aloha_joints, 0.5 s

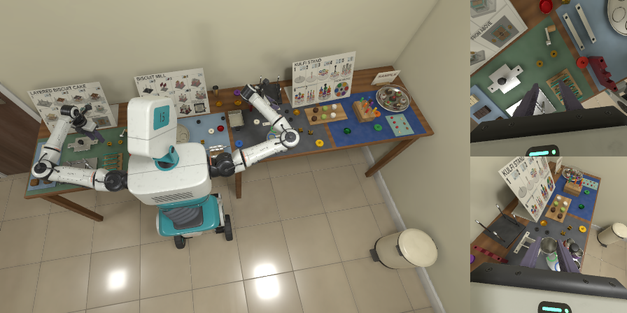R joints 141 80 -127 114 -120 107 95, 417 -564 1064, 21 -64 -74, -95 -30 0, 40. L joints 116 77 -109 97 -84 96 -6, 420 461 962, 0 0 -100, -42 -91 0, 52. Torso joints 332. Base. Camera -426 -228 2175, 45 -5 -89, -15 -99 -2
[2.021, 1.348, -1.898, 1.691, -1.462, 1.669, -0.105, 0.41, 2.456, 1.391, -2.209, 1.992, -2.086, 1.860, 1.662, 0.31, 0.332, 0.000, 0.000, 0.000]

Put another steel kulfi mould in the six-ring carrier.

[2.021, 1.348, -1.898, 1.691, -1.462, 1.670, -0.105, 0.41, 2.345, 1.441, -2.252, 1.970, -2.150, 1.871, 1.851, 0.23, 0.332, 0.000, 0.000, 0.000]
